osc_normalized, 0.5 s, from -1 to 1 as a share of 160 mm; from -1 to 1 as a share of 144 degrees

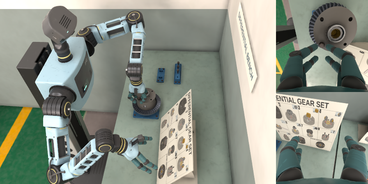R 469 -340 260, 69 19 -70, 27 -96 0, 112, tips 18 -66 131, 19 65 131, -19 65 132, -19 -66 131. L 361 41 144, -1 0 -100, 100 0 -1, 19, tips 18 17 131, 19 -18 131, -19 -18 131, -19 17 131. Base. Camera 576 -836 1223, -16 64 -75, 99 14 -8

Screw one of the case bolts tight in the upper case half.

[0.000, 0.000, 0.000, 0.000, 0.000, 0.000, -0.99, 0.000, 0.000, 0.000, 0.000, 0.000, 0.000, 0.000, 0.000, 0.000, 0.000, 0.000, 0.000, 0.083, 0.068, -0.030, 0.002, -0.002, 0.366, 0.88, 0.000, -0.037, 0.000, 0.000, 0.037, 0.000, 0.000, 0.032, -0.002, 0.000, -0.030, 0.003, 0.000, 0.000, 0.000]
